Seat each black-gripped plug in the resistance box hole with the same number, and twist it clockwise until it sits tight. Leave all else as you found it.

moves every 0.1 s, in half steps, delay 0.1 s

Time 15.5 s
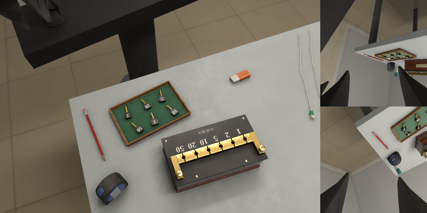C560 R422608373526572436590458489075 L510626432457561433590521461075

hold
R510504495500496503500
R525508487500488506500
R540514479499478510500
R552522471501472514500
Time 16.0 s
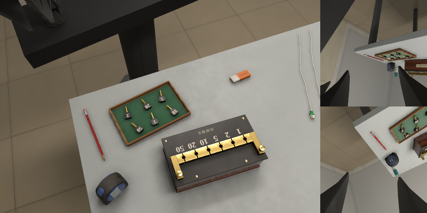C560 R425609371528573437592460494075 L510626432457561433590521461075

R562526467501468517500
R567526466503466518500
R567526466501466517500
R565524466500464518500
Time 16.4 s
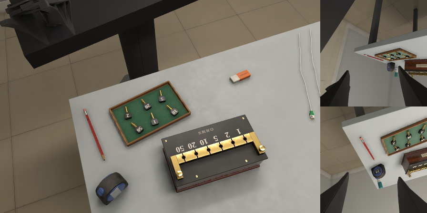C560 R437615365532577445595471514075 L510626432457561433590521461075

R565526466500464518500
R566526468500466518500
R566526468501466517500
R563526468501466517500
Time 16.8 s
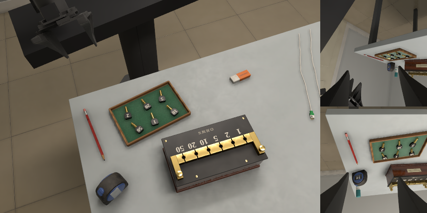C560 R450620359535581453591482536075 L510626432457561433590521461075

R562526467501466517500
R565528469501464517500
R565530469501464517500
R562532469500466518500
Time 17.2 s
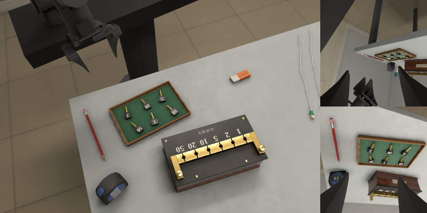C560 R462625353536585461582492557075 L510626432457561433590521461075

R555530471501470517500
R545526479501474514500
R530520487502482510500
R517516493500488506500
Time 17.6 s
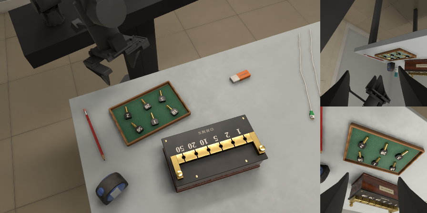C560 R472630348534588468570499571075 L510626432457561433590521461075

hold
R503504500
hold
hold
R504504498501500501461
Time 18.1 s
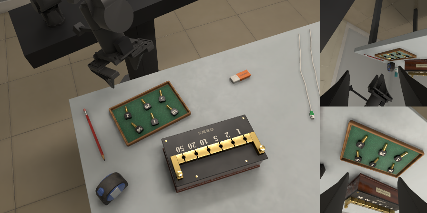C560 R474631347533589469568500574075 L510626432457561433590521461075

R513512488501506501500
R526522477503514500500
R536530465503524500500
R543536458503530500500
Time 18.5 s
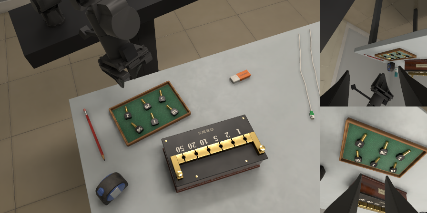C560 R477634344531590468572499569036 L510626432457561433590521461075

R547540453503532500500
R547546453506532500500
R543552455506532500500
R539556459504532501500
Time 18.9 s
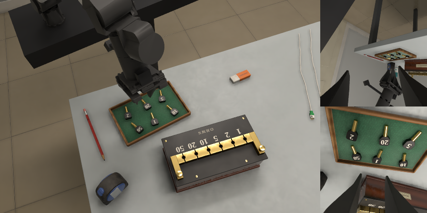C560 R486642335524590465585497552036 L510626432457561433590521461075

R529554470504528501500
R520546480504522501500
R509532490504514501500
R504518496501508501500
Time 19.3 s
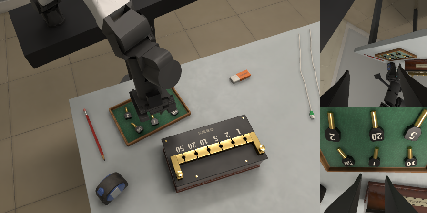C560 R491652330518591463593496536036 L510626432457561433590521461075

hold
hold
R497530497501500501500
R494552498503500503495
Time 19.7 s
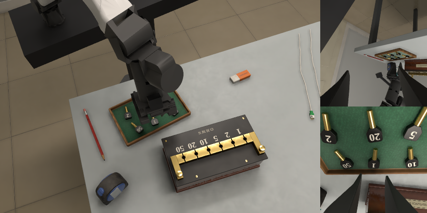C560 R491653329517591463594496534036 L510626432457561433590521461075

R496552502
R496534502503500503500
R497516500
hold
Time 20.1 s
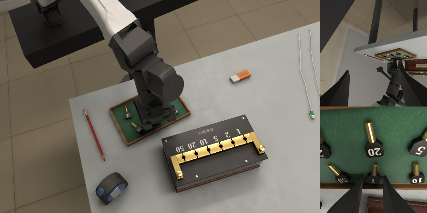C560 R491660329516592464594497534031 L510626432457561433590521461075

hold
R497508500501500501469
hold
hold
hold
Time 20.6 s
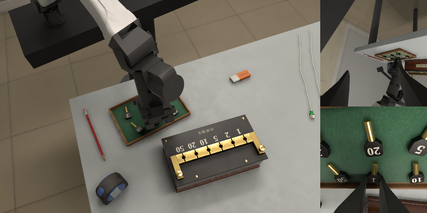C560 R491660329516592464594497534019 L510626432457561433590521461075

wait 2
R500484500497496497500
R507456498490492494500
R521428492481488486500
R543410485472484480500
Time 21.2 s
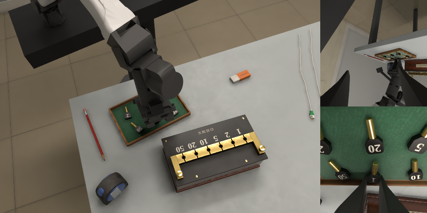C560 R492657329518591462593496536019 L510626432457561433590521461075

R564406482469480478500
R580416482469478478500
R586430478469478478500
R590438473468480479500
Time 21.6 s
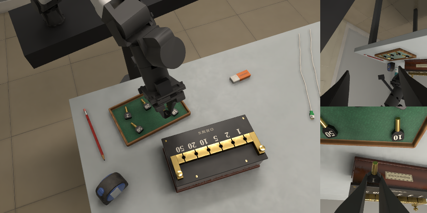C560 R502641326535579450587492548019 L510626432457561433590521461075

R596442467466480478500
R603452463467480476500
R603466463469480478500
R601476461469480481500
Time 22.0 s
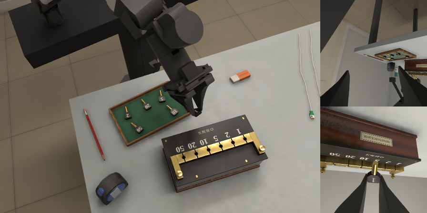C560 R520630320553560441578491561019 L510626432457561433590521461075

R602488460469478481500
R601496456469478481500
R582508458475482483500
R563516462479486487500
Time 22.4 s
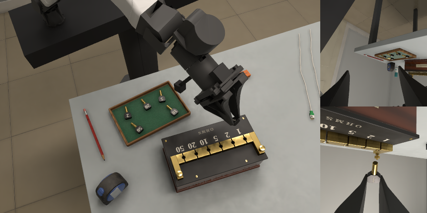C560 R540627312569539439568495573019 L510626432457561433590521461075

R541516478488490492500
R523510489
R511504496497498497500
R504502498
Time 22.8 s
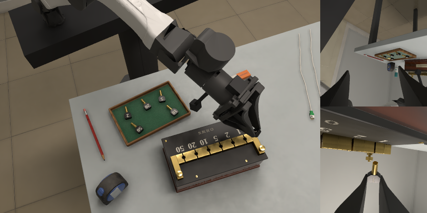C560 R548630307575529440563498578019 L510626432457561433590521461075

hold
hold
R495504493494502492509
R489502488488506484500
